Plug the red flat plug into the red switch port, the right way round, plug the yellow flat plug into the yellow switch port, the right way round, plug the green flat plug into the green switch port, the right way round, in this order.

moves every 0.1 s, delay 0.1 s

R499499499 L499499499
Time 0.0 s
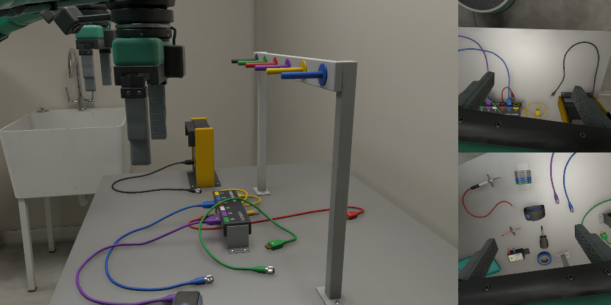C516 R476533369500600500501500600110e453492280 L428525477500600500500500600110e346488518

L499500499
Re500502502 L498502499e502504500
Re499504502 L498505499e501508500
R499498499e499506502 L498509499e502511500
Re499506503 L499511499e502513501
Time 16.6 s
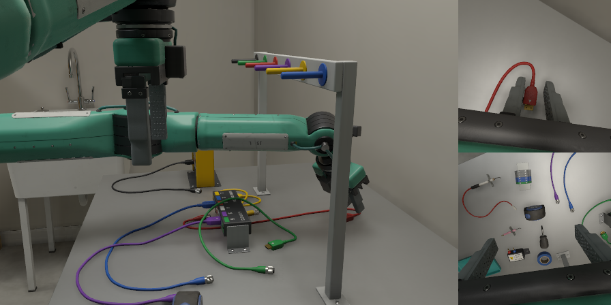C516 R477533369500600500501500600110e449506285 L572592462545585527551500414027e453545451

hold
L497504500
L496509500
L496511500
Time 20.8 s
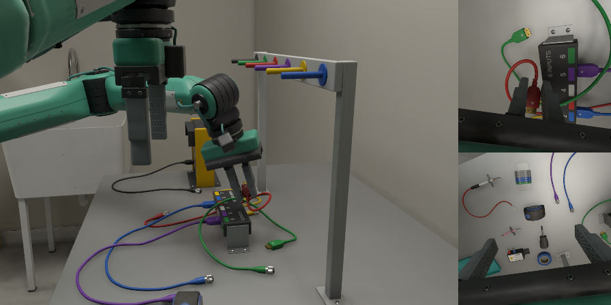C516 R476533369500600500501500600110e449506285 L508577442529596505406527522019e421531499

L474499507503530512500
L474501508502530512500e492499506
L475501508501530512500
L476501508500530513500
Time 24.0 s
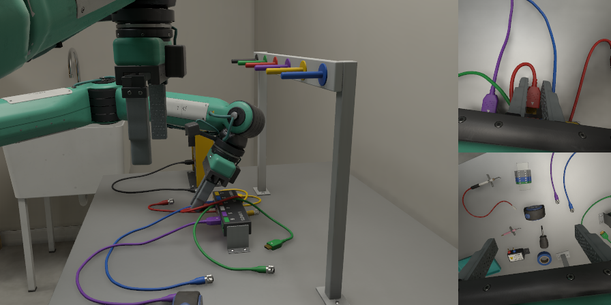C516 R477533369500600500501500600110e449506284 L482588452451587491488503599019e424535497

L503501500
hold
hold
L499498499
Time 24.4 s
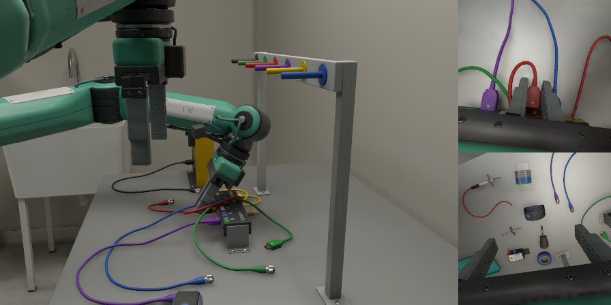C516 R476533369500600500501500600110e449506284 L483589452449586490488504599019e426535495

hold
hold
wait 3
L499500500500500501500
hold
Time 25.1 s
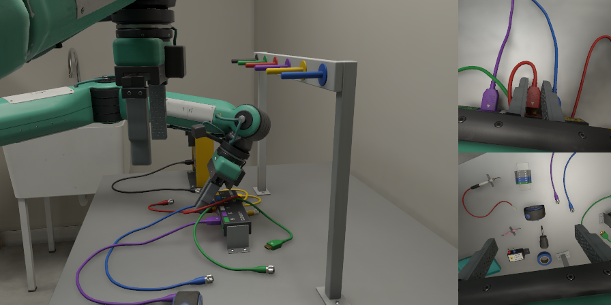C516 R477533369500600500501500600110e449506284 L483588452449586490488504599019e426535495

hold
L499499499
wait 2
L500499499
L501499499
L501499499
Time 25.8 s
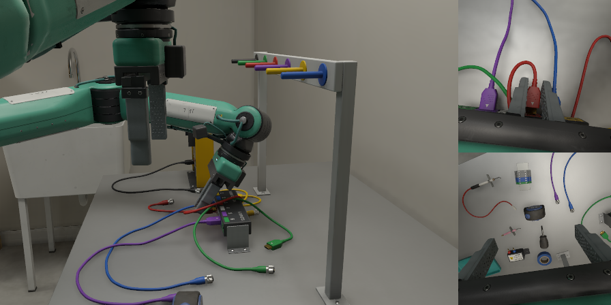C516 R476533369500600500501500600110e449506285 L484589452449585490488504599019e426535495

L502499500
L503499500
L503499500
L505499500
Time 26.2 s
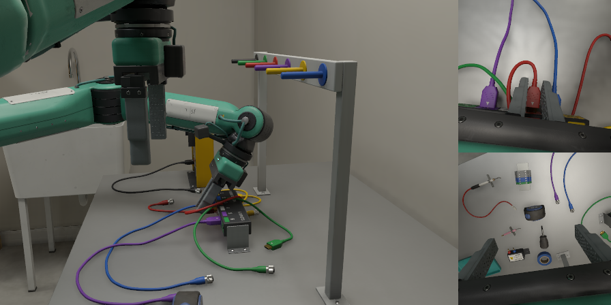C516 R476533369500600500501500600110e449506285 L484589452448585490488504599019e427535494

L506499500
L508499500
L510499501
L511499501
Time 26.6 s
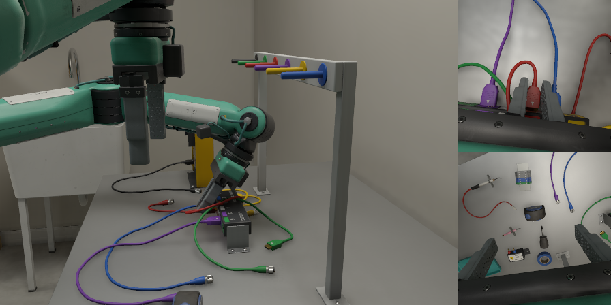C516 R476533369500600500501500600110e449506285 L485589452447584490487504599019e428535493

L509499501
hold
hold
L504499500
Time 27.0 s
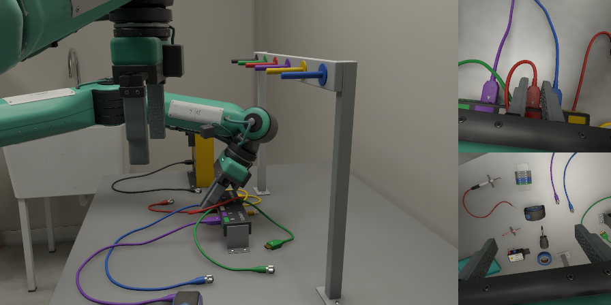C516 R476533369500600500501500600110e449506285 L486589453446584490488504599019e429536491

L501499499
L498499499
L497499498
L498498498
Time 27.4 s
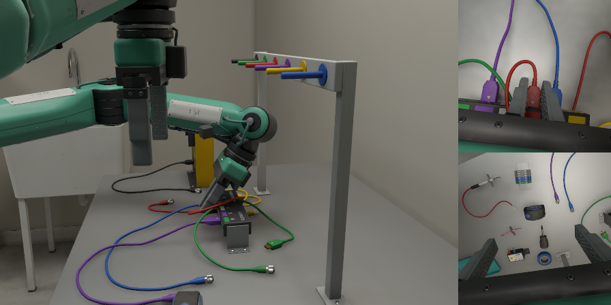C516 R477533369500600500501500600110e449506285 L486589453448585490488504599019e428535493

L499498498
hold
R499499498
hold
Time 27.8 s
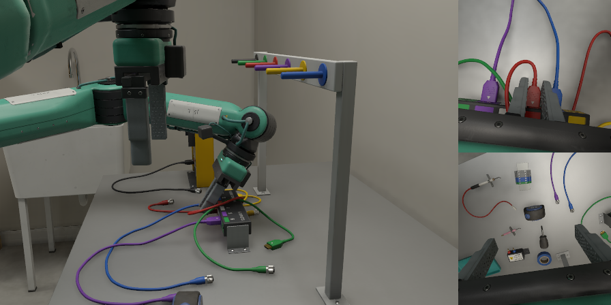C516 R476533369500600500501500600110e449506284 L486589453448585490488504599019e428535493

hold
L498498498
hold
R498499499
R498499499
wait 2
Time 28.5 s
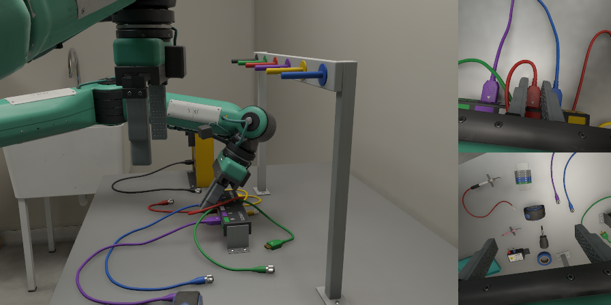C516 R477533369500600500501500600110e449506284 L486589453449585491487503599019e428535493

hold
hold
hold
hold
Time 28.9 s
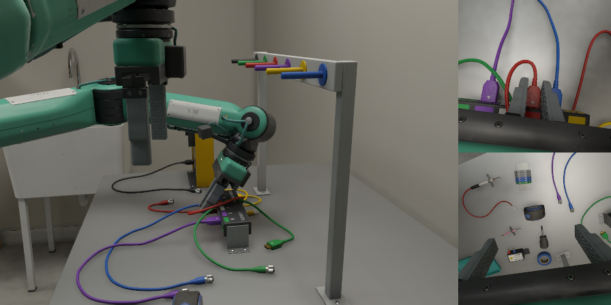C516 R477533369500600500501500600110e449506284 L486589453449585491487503599019e428535493

hold
hold
hold
hold
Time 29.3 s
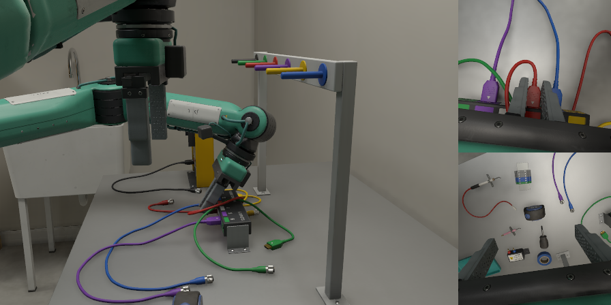C516 R477533369500600500501500600110e449506284 L486589453449585491487503599019e428535493

hold
hold
hold
hold
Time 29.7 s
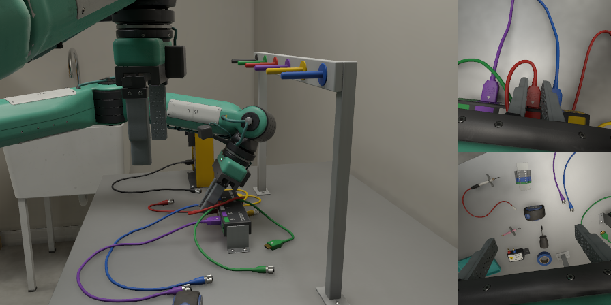C516 R477533369500600500501500600110e449506284 L486589453449585491487503599019e428535493

hold
hold
hold
hold
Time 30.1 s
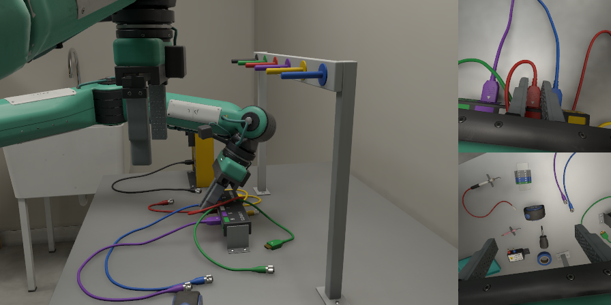C516 R477533369500600500501500600110e449506284 L486589453449585491487503599019e428535493

hold
hold
hold
hold
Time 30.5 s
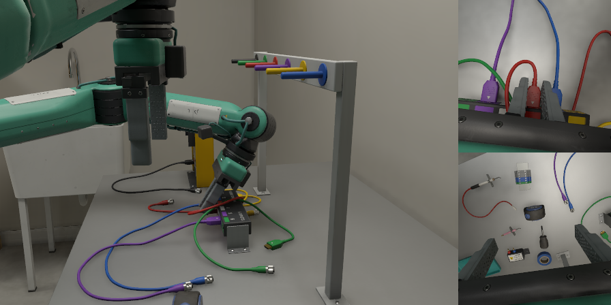C516 R477533369500600500501500600110e449506284 L486589453449585491487503599019e428535493

hold
hold
hold
L498498499500500500510
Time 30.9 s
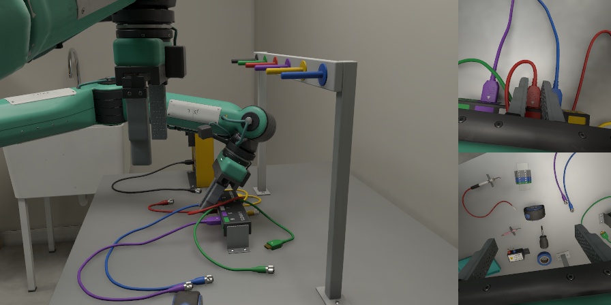C516 R477533369500600500501500600110e449506284 L486589453449585491487503599019e428535493

L498498499500500500504
L498497499
L497496500
L496492499
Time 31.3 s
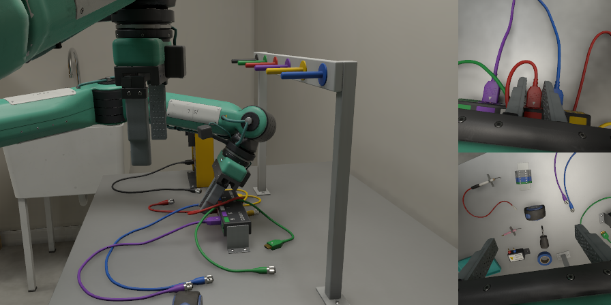C516 R477533369500600500501500600110e449506284 L486589452449585490488504599023e428535493

L495486499e501488498
L494482502503496499504e496481501
L491483507508485495500e487484510
L489488513512475491500
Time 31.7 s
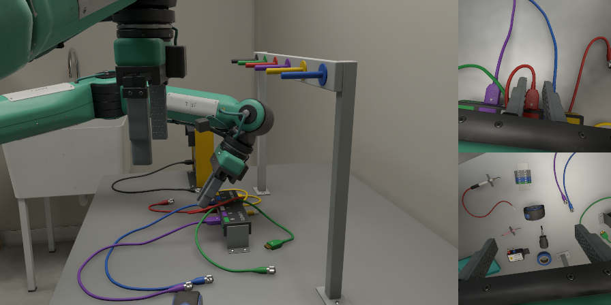C516 R476533369500600500501500600110e449506285 L484584453449586491485502599024e426530494

L489492517515468489500
L492495519516463489500
L497496520515461489500
L502496520514460489500e478495513
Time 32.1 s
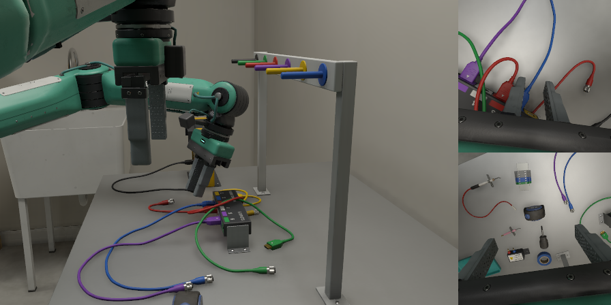C516 R476533369500600500501500600110e449506285 L480581460468594490441489580026e413527504

L506496520512459489500e482495510
L510496520510459489500e485497508
L513498519508459489500
L515499519507459488500
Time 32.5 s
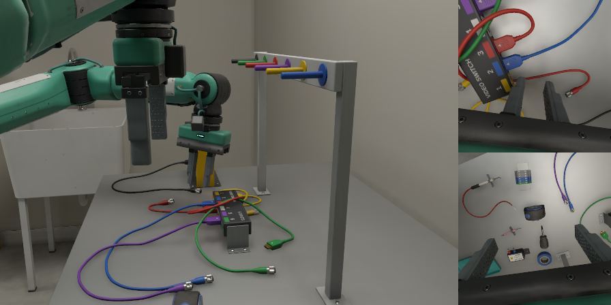C516 R476533369500600500501500600110e449506284 L484580469489599493404491527026e403525510

L517499518504459487500
L518499518502458487500
L518500518500459487500
L518501518498459486500e492503504
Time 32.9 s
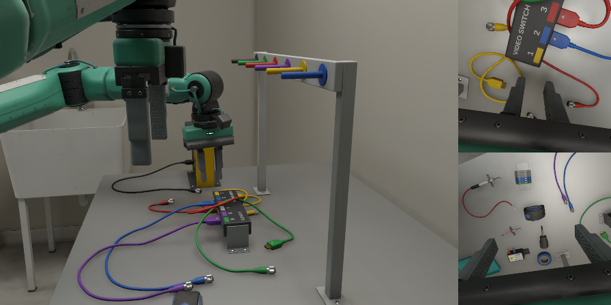C516 R476533369500600500501500600110e449506284 L491580478510600498407509464026e399527512

L518502517495459486500e494502503
L518503517493460485500e495504503
L518507517491461485500
L517511516490463486500
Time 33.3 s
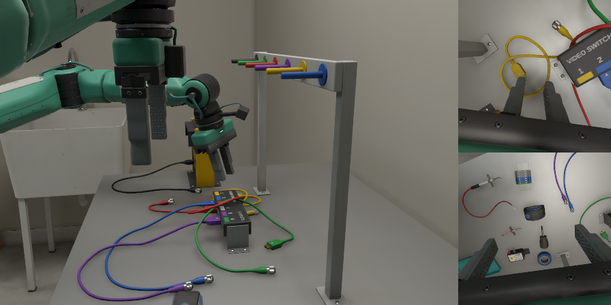C516 R476533369500600500501500600110e449506284 L500581486530595503450518415026e395528514

L514515515490467487500
L512516512490473488500
L509516509491479490500
L506512506494485493500
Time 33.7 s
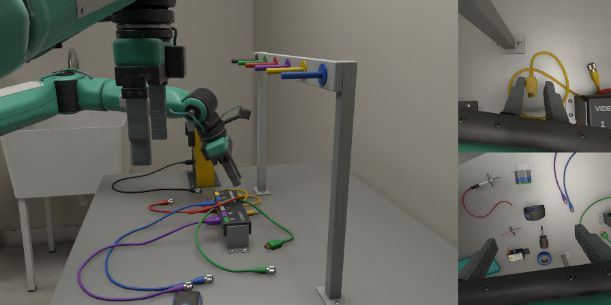C516 R477533369500600500501500600110e449506284 L507587493545589506500507400026e393533516

L502505502497492497500
L500500500499498499500
hold
hold
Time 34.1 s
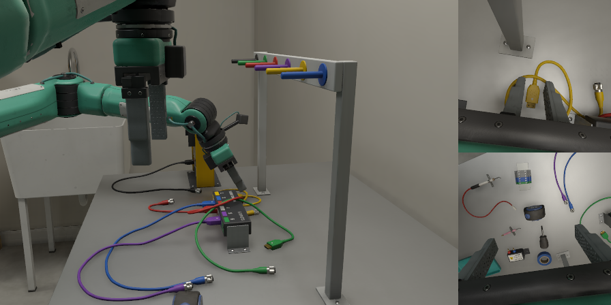C516 R477533369500600500501500600110e449506284 L509591495549587507514500401026e392534516

L499505497
L499512496500501500500
L499513497
L498510499501501500500e505499498
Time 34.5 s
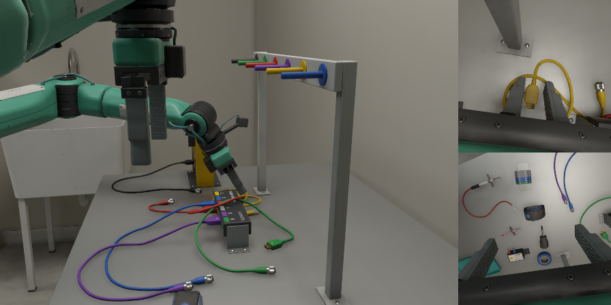C516 R476533369500600500501500600110e449506284 L509594494550587506514500401026e393535516

L499505499
L499501499500500500490
L499501499500500500490
L499500499500500500490
